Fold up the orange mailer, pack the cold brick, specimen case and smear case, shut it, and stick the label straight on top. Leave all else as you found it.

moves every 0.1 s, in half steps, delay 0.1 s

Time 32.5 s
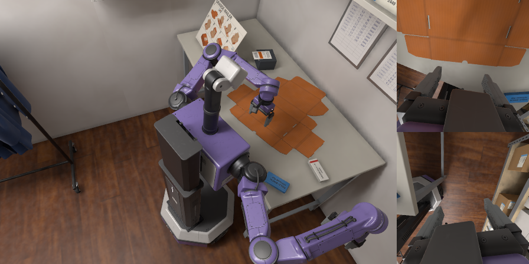C555 R633746304500600500562500421094e557718282 L579746442499600500562500421094e521696502

hold
R500500500
hold
L500500500
hold
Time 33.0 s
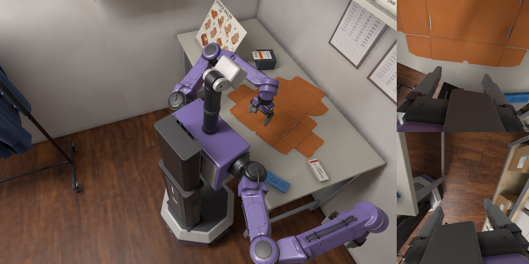C555 R634746304500600500562500422094e557718282 L579746442499600500562500422094e520696502

hold
R500498500 L500498500
R500492500e500492500 L500492500e500492500
R500478500e500478500 L500478500e500478500
R500462500e500462500 L500462500e500462500
R500446500e500448500 L499446502e498448499
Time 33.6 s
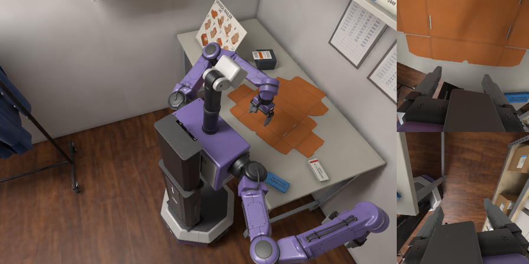C555 R634745304500600500562500422094e557717282 L579745442499600500562500422094e520695502

R500434500e502438501 L499434502e498440499
R499432502e500436500 L499432502e498438499
R499432502e500436500 L500434500e498438499
R499438502e500440500 L500440500e500440500
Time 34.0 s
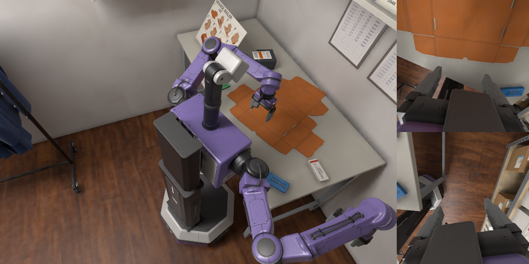C555 R634735304500600500562500422094e557708282 L579736442499600500562500422094e520686502

R500442500e500442500 L500442500e500442500
R500444500e500444500 L500444500e500444500
R500448500e500446500 L500446500e500446500
R500446500e500446500 L500446500e500446500
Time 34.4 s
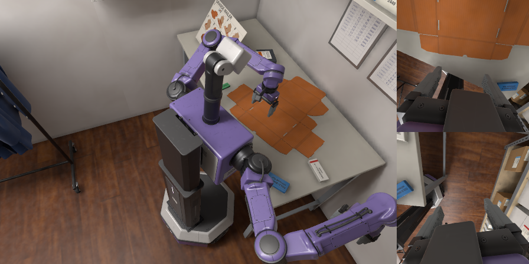C555 R634724304500600500562500422094e557697282 L579725442499600500562500422094e520674502

R500446500e500446500 L500446500e500446500
R500446500e500446500 L500446500e500446500
R499448502e500448500 L500448500e500448500
R499456502e498454499 L500456500e500452503
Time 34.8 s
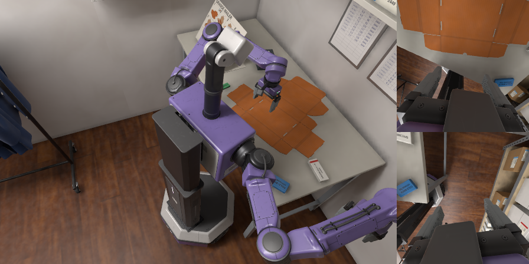C555 R634717304500600500562500422094e557690282 L579718442499600500562500422094e520668501

R500468500e498466499 L499470502e502462504
R500484500
hold
L500498500
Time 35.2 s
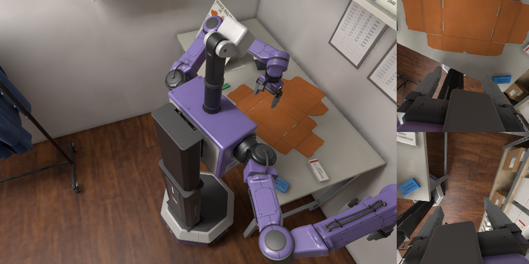C555 R634711304500600500562500422094e557684282 L579712442499600500562500422094e520661502

hold
hold
hold
L506500502501498496500
L517502507502494491500
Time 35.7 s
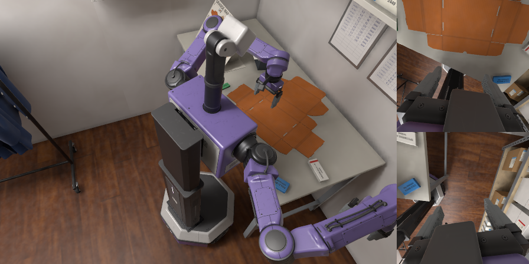C555 R634711304500600500562500422094e557684282 L579712442499600500562500422094e520661502

L531504515503490482500
L548504523505484474500
L565502530504480464500
L580498536504474454500e486504512
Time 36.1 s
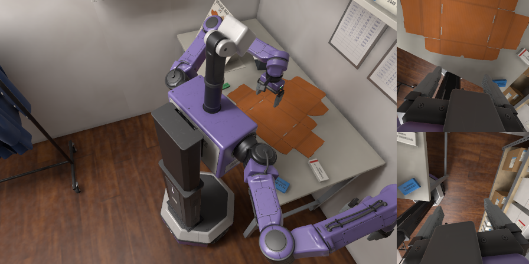C555 R634711304500600500562500422094e557684282 L583712444507600501566496425094e520661503

L594492541501472444500e481504516
L604480544498470434500e477504518
L610466543494472426500e475508521
L612452540489474420500e473510523
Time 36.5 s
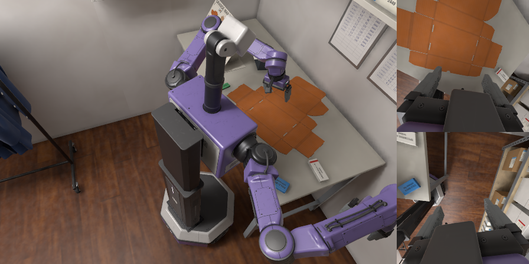C555 R634711304500600500562500422094e557684282 L597712450533594506573478435094e518662505

L610438533483478415500e469510525
L602422523475486412500e468514526
L588412508469496413500e465514527
L570404489464508414500e463516527
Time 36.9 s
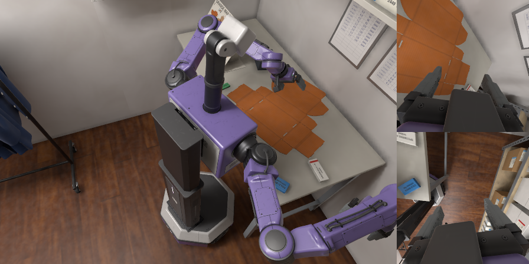C555 R634711304500600500562500422094e557684282 L615703456570571506563443447094e514664508

L544404470459522420500e460518528
L517410450458536429500e457518528
L486424431458550442500e457522528
L457448416462562457500e455522527
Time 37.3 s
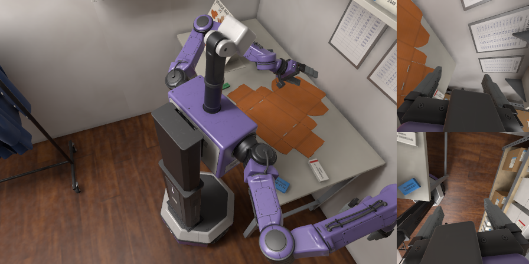C555 R634711304500600500562500422094e557684282 L624688453593534489527413460094e508666512

L429478408467572474500e455526527
L403512406476578492500e455524524
L382546411485580511500e453524523
L365582423497578528500e453522520
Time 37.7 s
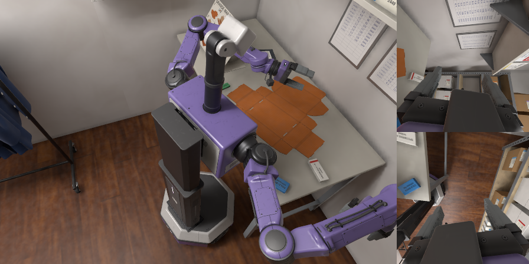C555 R634711304500600500562500422094e557684282 L615682439587510452497404474094e501669516

L355610444509572542500e454522519
L352636468523562554500e455522517
L351654497536552563500e457522515
L357664526545538568500e460520510
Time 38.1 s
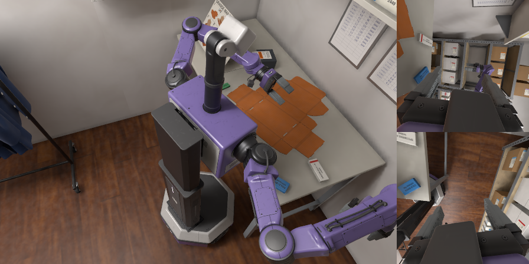C555 R634711304500600500562500422094e557684282 L591700428555528421507405471094e492674520

L365666555555526567500e461518509
L378660579562514565500e461516509
L391648598565502560500e466516505
L404632613567492554500e466514505
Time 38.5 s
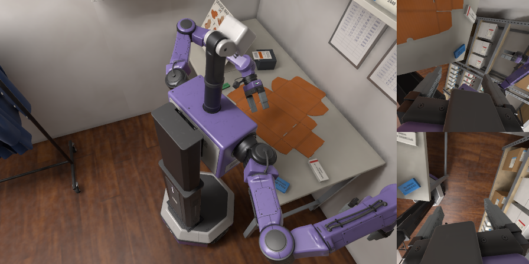C555 R634711304500600500562500422094e557684282 L572722434530560426529420447094e486677521

L417612620567486547500e470512503
L430594622566480538500e473510503
L444574617563478529500e480510500
L454558610558478523500e482508501
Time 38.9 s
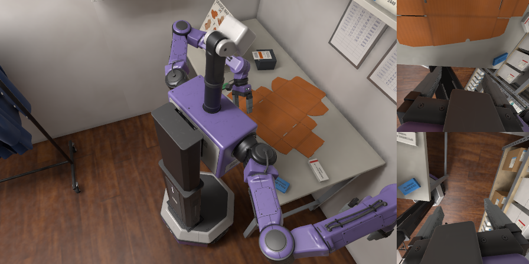C555 R634711304500600500562500422094e557684282 L558742452513588453550454427094e481679522

L465542598553480516500e483506503
L470530585543480512500e488506499
L480520567534484508500e490504500
L485512551526488505500e493502500
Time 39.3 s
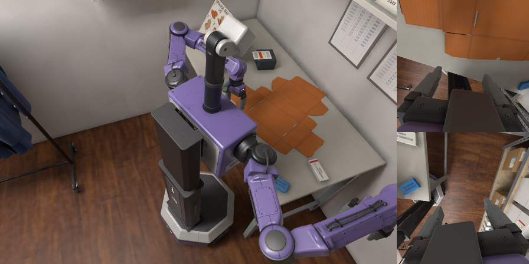C555 R634711304500600500562500422094e557684282 L551750469507598482563482424094e477681522

L492506531518492503500
L495502516
hold
hold
